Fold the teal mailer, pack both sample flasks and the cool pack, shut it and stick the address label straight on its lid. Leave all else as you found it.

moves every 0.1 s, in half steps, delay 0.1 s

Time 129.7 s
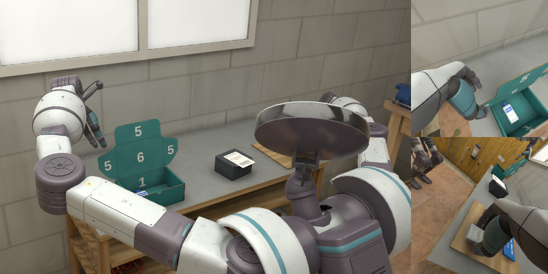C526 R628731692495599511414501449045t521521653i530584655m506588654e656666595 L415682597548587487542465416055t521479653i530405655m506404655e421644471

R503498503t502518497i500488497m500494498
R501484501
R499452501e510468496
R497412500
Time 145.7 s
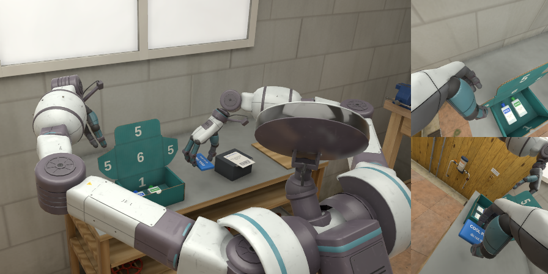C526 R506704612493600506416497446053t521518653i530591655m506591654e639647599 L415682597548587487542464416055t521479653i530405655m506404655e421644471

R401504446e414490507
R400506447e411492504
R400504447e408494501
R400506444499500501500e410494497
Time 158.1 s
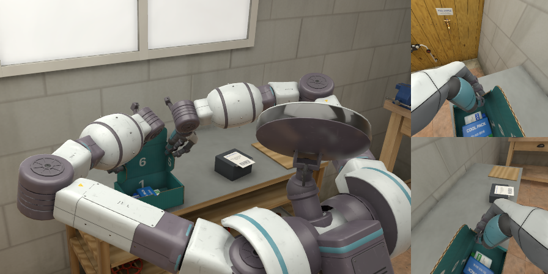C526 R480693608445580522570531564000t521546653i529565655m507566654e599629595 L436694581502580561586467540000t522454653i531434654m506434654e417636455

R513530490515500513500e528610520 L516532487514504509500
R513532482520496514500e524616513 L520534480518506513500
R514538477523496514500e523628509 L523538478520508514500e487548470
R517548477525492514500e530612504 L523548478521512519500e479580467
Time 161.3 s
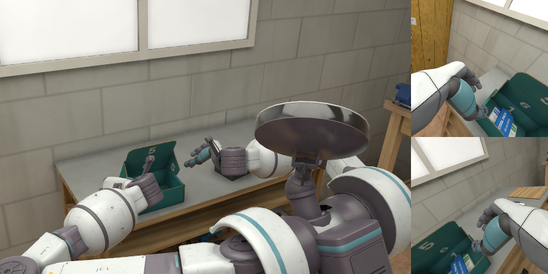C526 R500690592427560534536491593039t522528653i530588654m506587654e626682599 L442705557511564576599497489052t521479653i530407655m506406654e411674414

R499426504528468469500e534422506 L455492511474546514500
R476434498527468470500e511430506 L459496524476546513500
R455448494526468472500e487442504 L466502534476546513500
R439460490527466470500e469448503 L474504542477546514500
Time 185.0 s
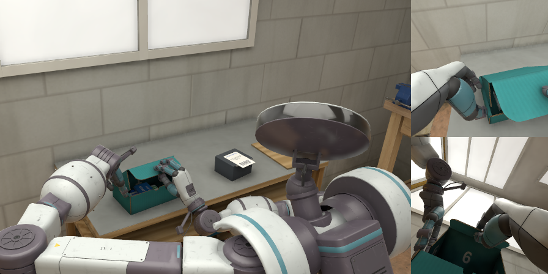C526 R470699583425494565503400495000t521549652i529566654m505568655e621729580 L434717576532591525566497425053t520479653i530406655m506406654e410665429

R477496534518500513500e472488508
R479502532520500514500e467488507 Lt500499500
R480508528518500513500
R481514524515502510500 Lt501500500
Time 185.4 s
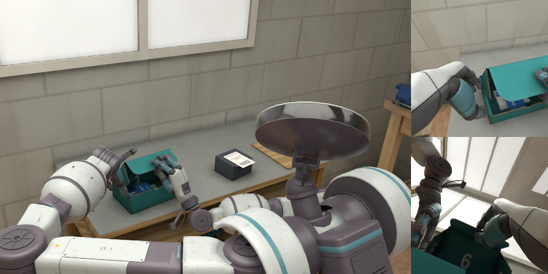C526 R466697588426478563513403482000t521549652i529567654m505568655e616727581 L434717576532591526567498425052t520478653i530406654m506406654e410665429

R484514518510502507500
hold
Rt503519493m501490495
R494504503
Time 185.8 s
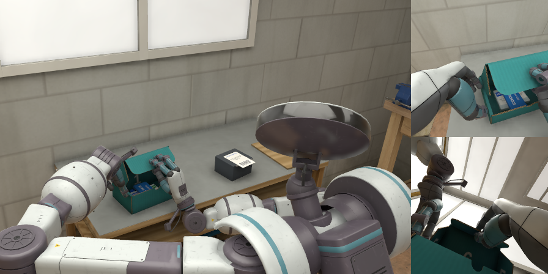C526 R465698591427471562518405475000t521549652i529567654m505568655e612727581 L434717576532591526567498425052t521478653i530406655m506406654e410665429

hold
Rt502515494i500490496m501492496
Rt501505499i500497499m500497499
R496502501t500499500i500501500m500501500 Li499500500
hold
R497500500497498497500t500499500i500501500m500501500
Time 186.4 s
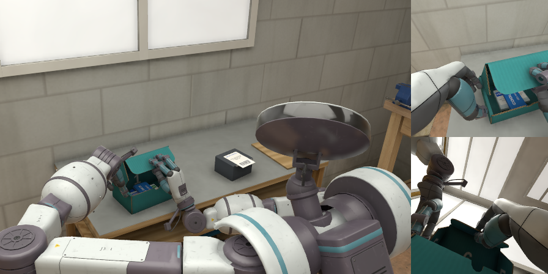C526 R465698591427471562517405476000t521548653i529568654m505569655e612727581 L434717576532591526567498425052t521478653i530406655m506406654e410665429

R507498487490494493500m500501500
R520494472485492487500t500497500i500502500m500503500 L500508500
R526490466479494484500t500493500i500507500m500508499 L500498500
R524484470477500483500t500489500i500512500m501511499e537500500 L500488500
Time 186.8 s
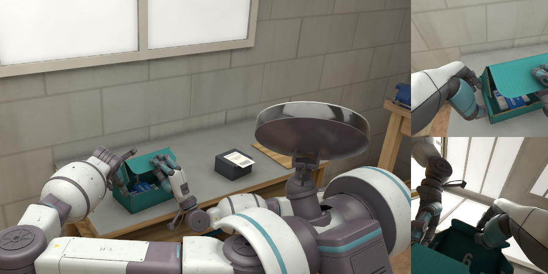C526 R466697588424478561514403482004t521546653i529570654m505571655e616727582 L434717576532591526566498425052t521478653i530406654m506406654e410665428

R520484472477504483500t501487500i500517499m501511499e525500500 L501486504497498500500
R519482473476506481500t501487500i500513500m501510500e518500499 L503490509499494499500
R514476477472506480500t500488500i500511500m500510500e510496501 L506496511500494500500
R511466483469506477500t500488501i500508501m500511501e500488508 L506498511500494500500
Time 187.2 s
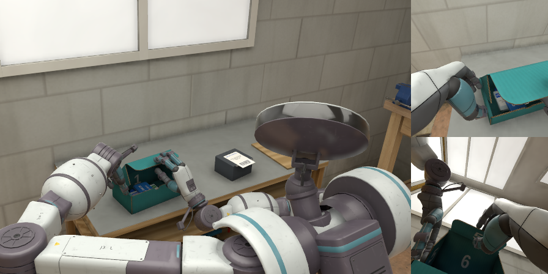C526 R471695582424498565501400498032t521533653i529586654m506584654e622727581 L434715577532591526568497426052t521478653i529406655m506406654e410664430

R509462486469506474500i500507500m500509500e489480514 L504506507i501500500
R507462487468506473500i500504500e479472518 L501516504
R500456497465506470500t500498500e465460524 L500522500
R491450506462506467500e449446528 L499522499
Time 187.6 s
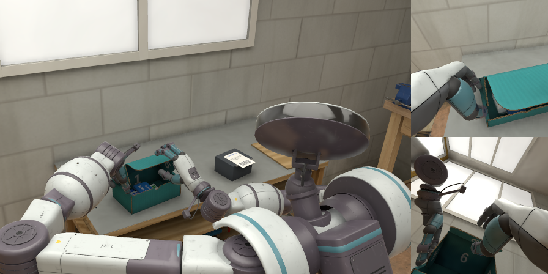C526 R473689579429525566485403520053t521522654i530595654m506595654e620723584 L435716579531591526570497428052t521478653i530406655m506406654e411665432

R487448510462506467500e438436531
R484452515463506466500e433430529
R479460524462506464500e431428526 L501520501i499500500
R472466534462506464500e428428521 Lt497501501
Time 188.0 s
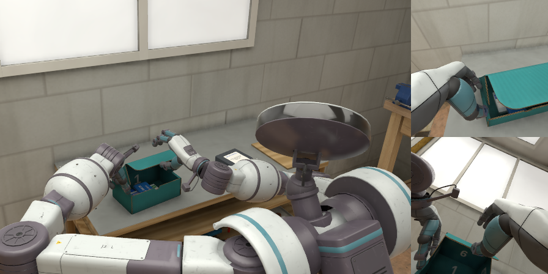C526 R472680581440555558466417544054t521521654i530595654m506596654e609711590 L435716578532591526570497428051t524478653i530406654m506406654e411665432

R466470537462506464500e426428517 Lt496500501
R464474538463504463500 Lt496501501
R464484541466504466500
R463500545469502469500 Lt495502500
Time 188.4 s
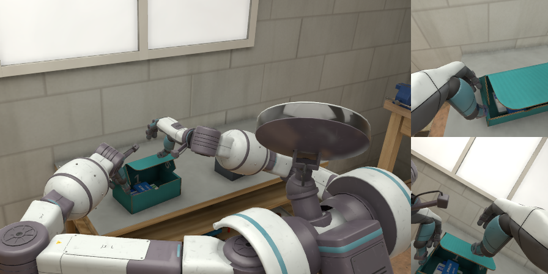C526 R466674587460581543450441564054t521521654i530595654m506596654e595697593 L435716578532591526569496428051t523477653i530406654m506406654e411665432

R462510546470502470500
R463510545472502472500 Lt494502500
R476506530482502482500e466468497
Lt494502500
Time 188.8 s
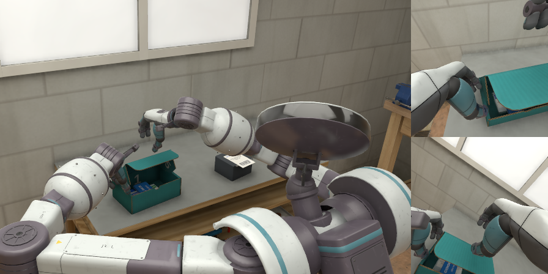C526 R460676595480595524442468575054t521521654i530595654m506596654e583689592 L435716578532591526570496428051t523477653i529406654m506406654e411665432

Lt493502500
hold
hold
hold
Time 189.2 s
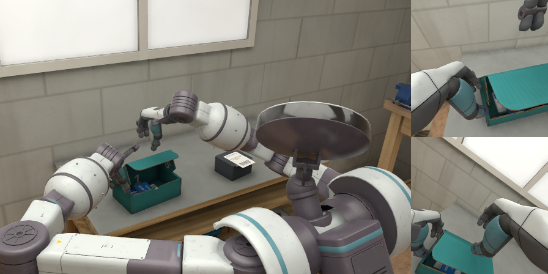C526 R460675596483596522441472576054t521521654i530595654m506596654e581687592 L435716578532591526570496428051t522477653i529406654m506406654e411665432

Lt493503499i501499500
R497504503
hold
R497504503 Li501499501
L501520501500500503500t492502500
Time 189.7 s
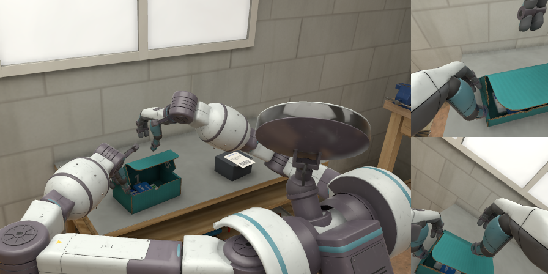C526 R459676596483596522441472576054t521521654i530595654m506596654e581687592 L435716579532591526570496429052t522478653i530407654m506406654e411665432

hold
hold
R503522497497498497500 Li500498500
R507540490496498496500
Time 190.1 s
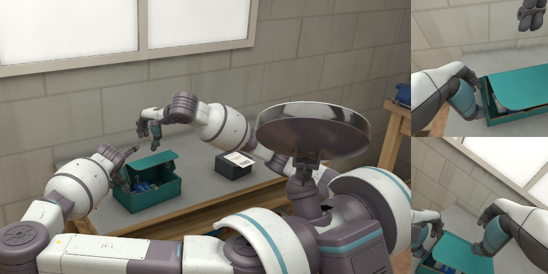C526 R459676596482596522441472576054t521521654i530595654m506596654e581687592 L435716578531591527570497429052t521478653i530407655m506406654e411665432

R510552487494498494500 Lt494502500
R507550490493498493500 Li500498500
R501554496487498490500 Lt494502501
R496554504483498486500 Li500497501
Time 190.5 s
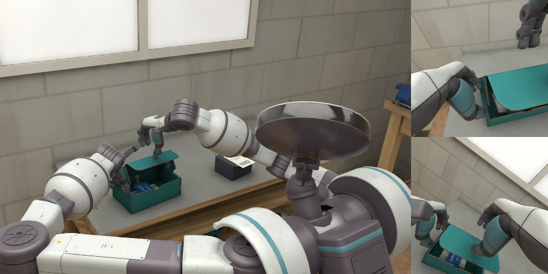C526 R461684593486597518439477576054t521521654i530595654m506596654e583692591 L435716579532591527570496429052t521478653i530407655m506406654e411665432

R489552511479500484500e486504494 Lt495502501
R486550517479500484500 Li500501500
R484542518490500493500
R489534517503500503500
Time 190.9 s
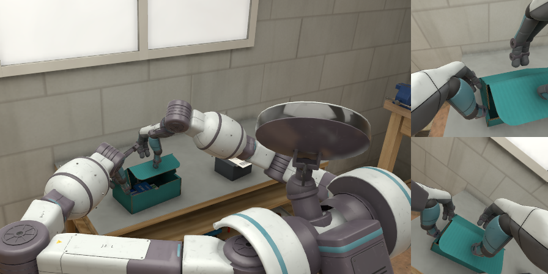C526 R460694594496600505437493578056t521520654i530595654m506596654e581694590 L435716579532591526570496429052t520478654i530405655m506406654e411665432

R490530513508500506500t501502499
R493532510507500504500t501504499 Lt496503499
R494530508506500506500t501506499
R496528507507500507500
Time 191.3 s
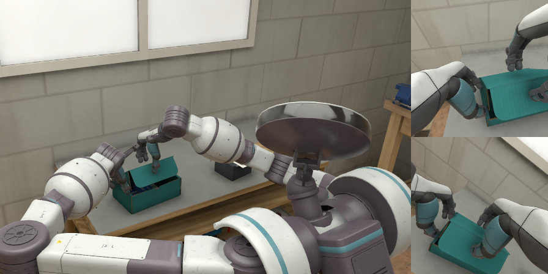C526 R459700596495600507437491577060t521515653i530595654m506596654e581697589 L435716578532591526570496429051t520477654i530406655m506406654e411665432

Rt501509500
Rt501509500
Rt501510500
R496506504t501510499 Lt497502500
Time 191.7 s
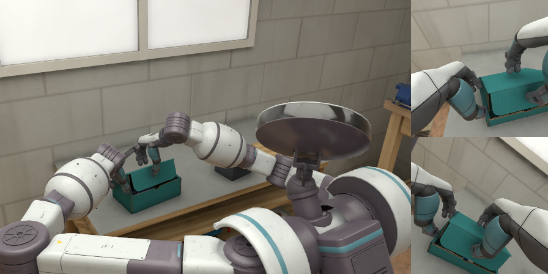C526 R459703596492599510437488577059t521516653i530595654m506596654e583699589 L435716579531591527570497429052t521478653i530406655m506406654e411665432

Rt501511499
hold
Rt501510500 Lt497502501i499500500
hold
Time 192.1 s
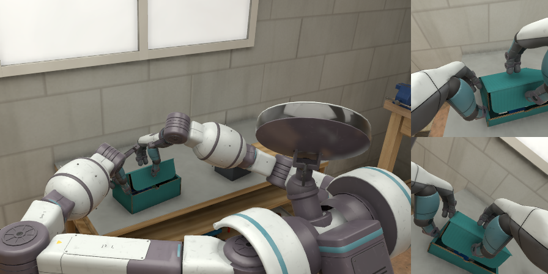C526 R459703596492599510437487577056t521519653i530595654m506596654e583700589 L435716579531591527570497429052t521478653i530406655m506406654e411665432

hold
hold
Lt497503500
Rt502508499
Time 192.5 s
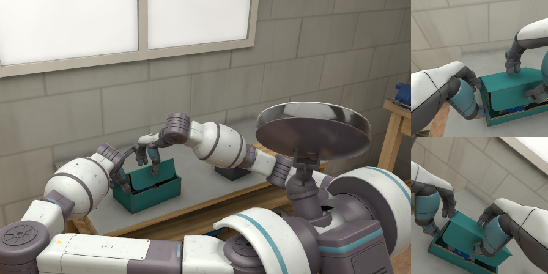C526 R459703596492599510437487577054t521521653i530595654m506596654e583700589 L435716578532591526570496428051t521478653i529406655m506406654e411665432

R497506506503502503500
R501514501511502509500
R507524496520502514500
R510532493524502519500t502505500
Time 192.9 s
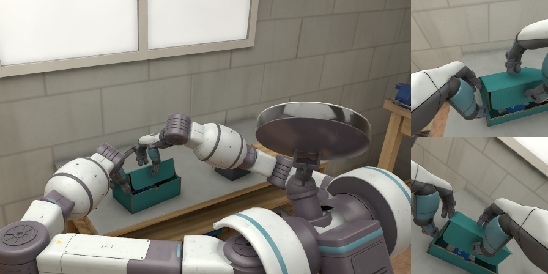C526 R459704596490599512438484577053t521523653i530595654m506596654e585701589 L435716578532591527570497429052t521478653i529406655m506406654e411665432

R509532492525500520500e547536499
R507532490521500519500t501504500 Lt497503500i501500499
R507528490518500516500t501504500
R503518494t501503500
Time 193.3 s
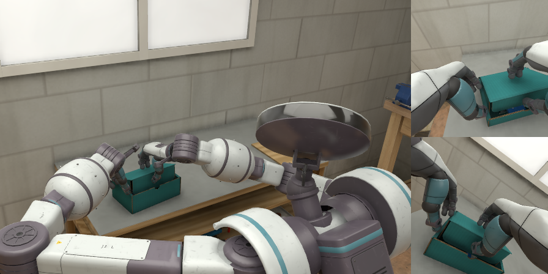C526 R461709594478594527441465573052t522523653i530595654m506596654e593707589 L435716578531591527570497429052t521478653i529406654m506406654e411665432

Rt501502500 Li500500501
Lt497502500
Rt501502500
Rt501502500
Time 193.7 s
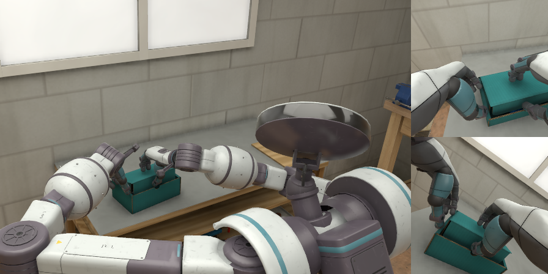C526 R461710593475592531443460571053t521522653i530595654m506596654e595710588 L435716579532591526570497429052t521479653i530407654m506406654e411665432

Rt501501500 Li500499500
hold
hold
Rt502502500 Li499499500
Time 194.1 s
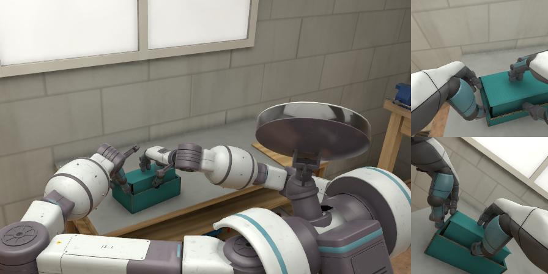C526 R461710593475592531443460571054t521521653i530595654m506596654e595710588 L435716578531591527570497429052t521478653i530407654m506406654e411665432

hold
R499504504497500497500 L499510499
R500506503489500491500 L494490494
R503506500482498487500 L487476493504502496500
R504504496479498484500 L476472493514504489500t501500500
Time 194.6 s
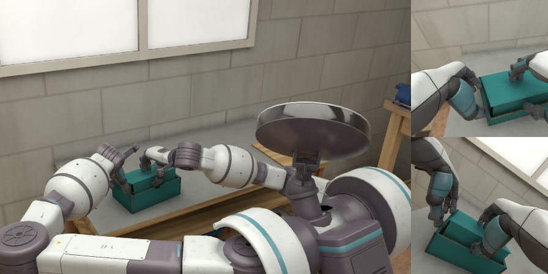C526 R462711593477593528442464573053t522522653i530595654m506596654e594709588 L435716578531591526570497429053t519479653i529406654m506406654e410665431

R504506496480498483500t500499500e483484503 L468480490523506480500t502498500i501500500
R501514496479500481500t499499500 L465488487527506476500
R500520497477500483500m500499500 L466488488528506475500
R500528497477500483500m500498501 L466488491527506476500t501499500
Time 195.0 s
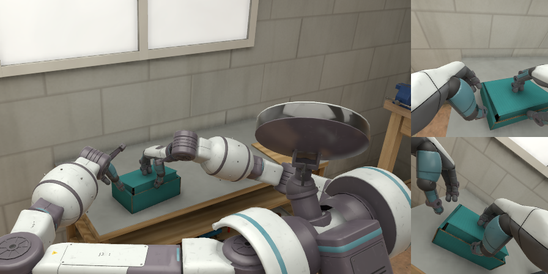C526 R463712592488598515438481576054t523522653i530595654m506597654e591707589 L430711577542583536567498426053t520479653i530406654m506406654e410667422

R500530500482500484500t499499500 L469490494523506480500e503512466
R500532500485500487500m500496501 Lt501500500e502504482
R500526500i500499501 L493502501504500496500
R500508500m501495502
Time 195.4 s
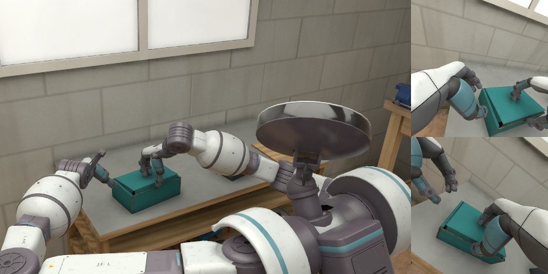C526 R463712592496600505437493577056t522521653i529597654m505598654e587704588 L425708575553571546564502423052t521478653i530406654m506406654e411669415

R508480500m501494502e494478508
R525446500i501498500
R552428502i501500500m500497500 L500500500
R581446502501500501500m500501499
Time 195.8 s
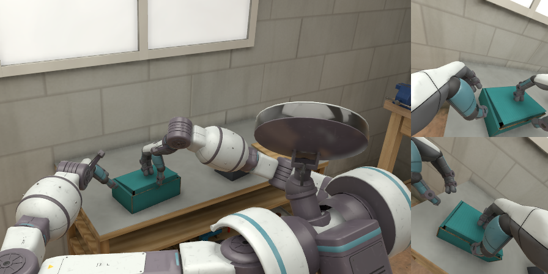C526 R465708592498600502437497577053t522521653i530595655m506593656e587701590 L425709576554571546564501423052t521478653i530406654m506406654e411670415

R603478502507498507500i500501500m500502499
R613500503515498513500m500502499e626522513
R616508504520498517500e641524506
R615508502521498519500e649526497 L500500500
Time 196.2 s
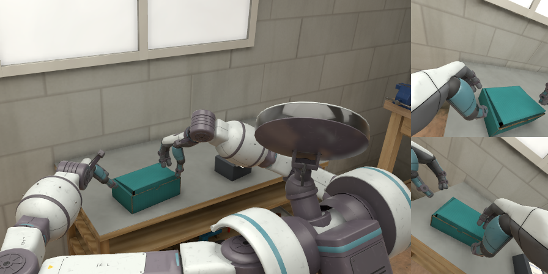C526 R484701592493599508436490577054t522521653i530596655m506595655e604702593 L425708575554571546564501423052t521478653i530406654m506406654e411670415

R615508499521498519500e650522487
R613508501520500517500e654516480
R613510503520500517500e661508470
R613510509521498519500e669500457
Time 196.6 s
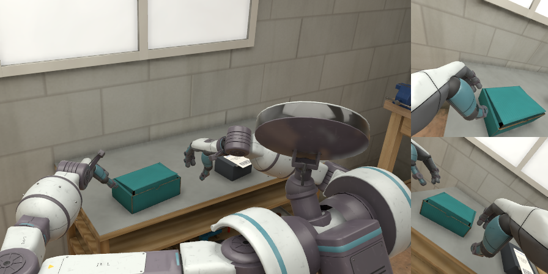C526 R506702593480595522438470573054t522521653i530596655m506595654e634706591 L425708575554571546564501423052t521478653i530406654m506406654e411670415

R612514516521498519500e677488446
R606518530521498519500e677474435
R599522546521498519500e672458426
R592526559521498519500e656444422
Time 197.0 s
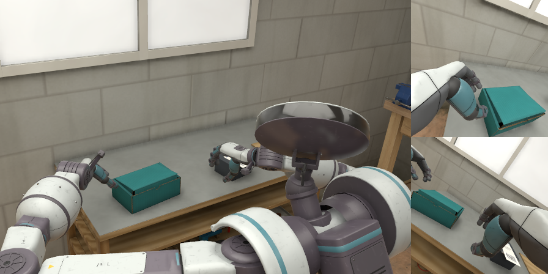C526 R528704597467588536443452566054t522521653i530596655m506595654e670704581 L425708576554571546564501423052t521478653i530406654m506406654e411670415

R586528567521498519500e638434423
R584528571521500519500e616428427
R584530571521500519500e598424434
R583530573523498520500
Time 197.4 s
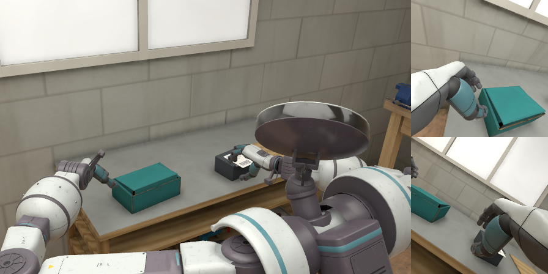C526 R545709609456576548449436557055t522521653i530596655m506595654e698692566 L425708575554571546564501423052t521478653i530406654m506406654e411670415

R580532570523498520500
R579530568521498519500
R568526557518500516500
R539516534
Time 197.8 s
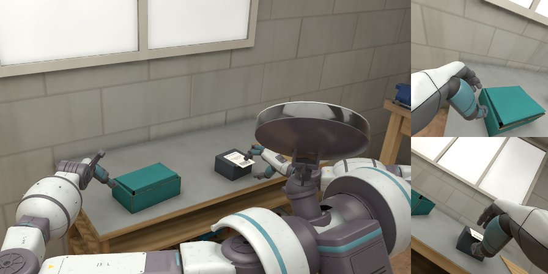C526 R561714624446562557458422545055t522521653i530596655m506595654e711678556 L425708575554571546564501423052t521478653i530406654m506406654e411670415

R513506513504500504500
hold
hold
hold
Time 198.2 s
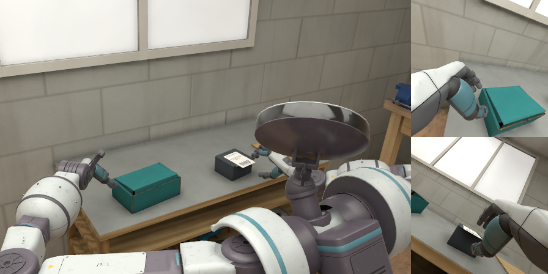C526 R566716628443557559460418541055t521521653i530596655m506595654e713675554 L425708575554571546564501423052t521478653i530406654m506406654e411670415

hold
R500498500
R501496499 L501500501
hold
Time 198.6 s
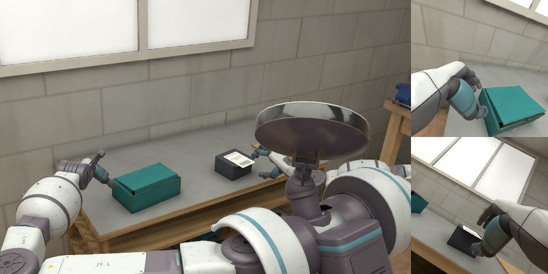C526 R566716628444557560461418541055t521521653i530596655m506595654e713675554 L425708576554571546564501423052t521478653i530406654m506406654e411670415

hold
hold
L535486513487500515500t500497500i500503500m500503500
L571474526474500531500t500494500i500506500m500506500
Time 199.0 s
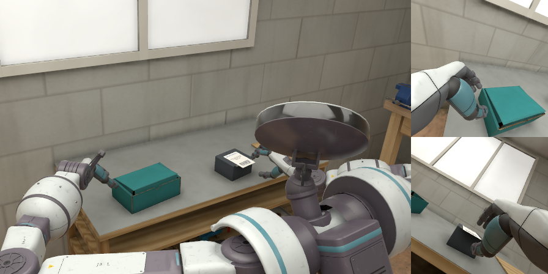C526 R566715628444557560461418541055t521521653i530596655m506595654e713674554 L425709576553571546564501424052t521478653i530406654m506406654e411670415

R503500500 L593466540467498541500t500490500i500509500m500509500e498450600
L592476542466498542500t500489500i500511500m500511500e504444615
L590490543464498544500t500490500i500511500m500511500
L587510543464498544500t500490500i500512500m500511500
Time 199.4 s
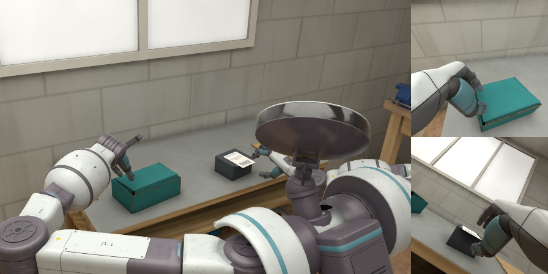C526 R567715628444557560461418541055t521521653i530596655m506595654e713674554 L442704583531591528565502424031t521468653i530417655m506417654e410662432

L585524546466498542500t500492500i500505500m500505500
L580530544469498539500t500497500i500505500m500505500e540462643
L554530529479498527500i500501500m500501500e532472598
L523530511490500513500t500495498i500506498m500503499
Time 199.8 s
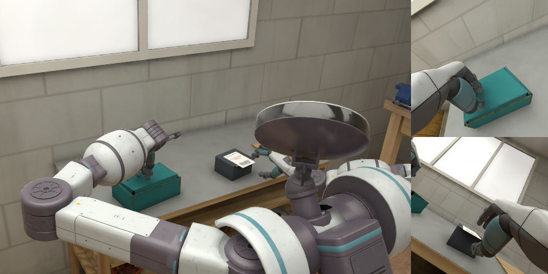C526 R566715628444557560461418541055t521521653i530596655m506595654e713674554 L457709590505600508565502424014t522460653i530425655m506425654e416654460

L499530499t500499500i500501500m500501500
L496530496t500498500i500502500m500501500
L496530499t500492498i499504499m500502499
L497530503t499486496i499510497m500505498
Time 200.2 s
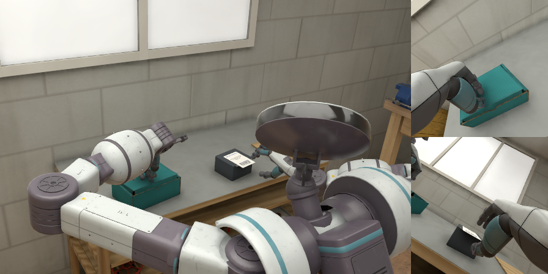C526 R567715627444557560461418541055t521521653i530596655m506595654e713674554 L458711590503600506565503424008t524456652i530428654m506427654e418654465

Lt499488496
Lt499493498i500504498
Lt498512504i501493502m500496502
R477496494497500497500 L496514501t497518505i501490502m500492502
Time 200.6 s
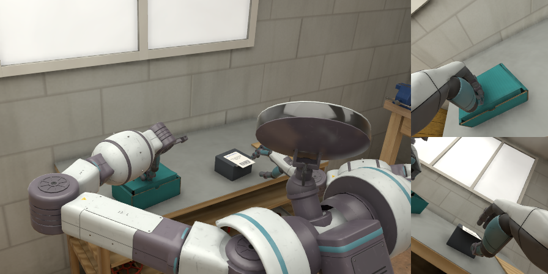C526 R567715627444557560461418541055t521521653i530596655m506595654e713674554 L459712591503600506565502424000t523448650i529432653m506431652e418654465

R442486476493502493500e477554517 L496498501t497525505i500488502m500489502
R411478458489502491500 L497482500t496530504i500488501m500487501
R401472449487502490500 L500470497t496533502i500489500m500488500
R400472447487500490500 L489470491503498497500t498527499i500489500m500489500e496482484
